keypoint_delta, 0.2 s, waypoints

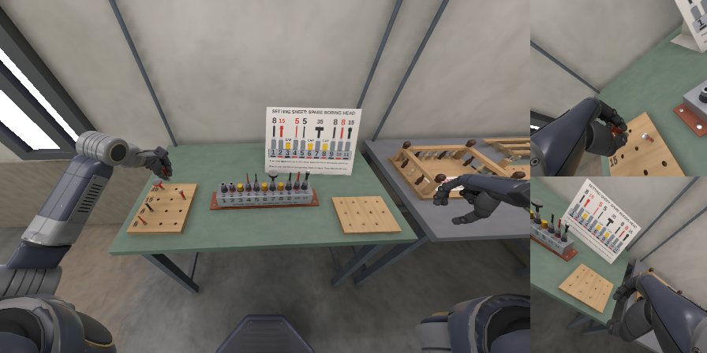R 441 358 237, -1 100 0, 0 0 100, 36, tips 15 21 125, 24 72 126, 7 72 125, -10 40 66, -21 40 59. L -351 445 439, 0 100 2, 4 2 -100, 2, tips 15 -37 124, 24 -55 126, 6 -53 126, -10 -41 60, -21 -40 54. Base. Head 0 46. Camera 615, 0 72 70, 100 0 0

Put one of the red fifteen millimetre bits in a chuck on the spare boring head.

R500500500500500505500500496t500500500m500500500r500500500l500500500 L551494500499500507500500498t499496499i500502500m500503498r500500501l501500500 B500500500
